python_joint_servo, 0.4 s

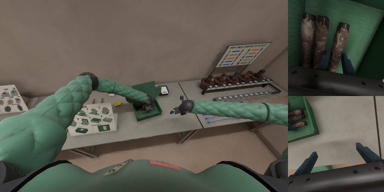R joints 59 64 -99 127 33 -64 63, 574 -293 209, 37 0 -93, 24 -97 9, 110. L joints 71 14 -122 81 74 -53 6, 692 -34 21, 0 0 -100, -95 -31 0, 32. Torso joints 944. Base. Head 0 50. Camera 142 -5 938, 64 0 -77, 0 -100 0
right.servo_j([1.036, 1.125, -1.721, 2.217, 0.575, -1.122, 1.107])
right.gripper.move(0.110)
left.servo_j([1.247, 0.246, -2.127, 1.421, 1.284, -0.921, 0.107])
left.gripper.move(0.032)
torso.move(0.944)
base.move(0.000, 0.000, 0.000)
head.move(0.004, 0.871)

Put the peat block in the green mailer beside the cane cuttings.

right.servo_j([1.036, 1.125, -1.721, 2.217, 0.573, -1.122, 1.108])
left.servo_j([1.320, 0.279, -2.114, 1.524, 1.304, -0.966, 0.140])
head.move(0.005, 0.871)
